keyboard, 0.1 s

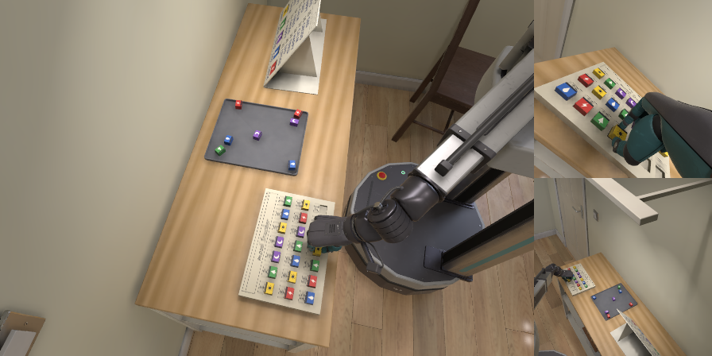R 140 814 252, -2 100 1, -99 -2 15, 0, tips 15 33 121, 16 63 122, 7 32 70, -8 29 64, -17 31 57. Base. Camera 855, 1 87 49, 100 -1 0

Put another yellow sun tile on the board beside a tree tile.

> f1 thumb 0 -5 1 index 0 4 0 ring 0 -1 1
